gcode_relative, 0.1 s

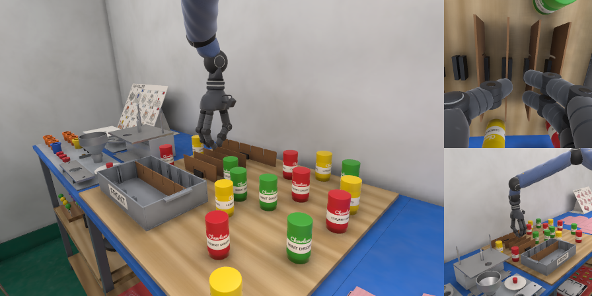R 807 136 115, -8 -1 -100, -98 -18 8, 13, tips 0 -19 176, 15 17 178, -15 17 178. Base. Camera 373 -635 388, 49 81 -32, 85 -53 -5

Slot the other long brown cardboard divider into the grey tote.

G91 G1 X22.5 Y3.8 Z-1.8 A0.0 B0.0 C0.0 S13.0
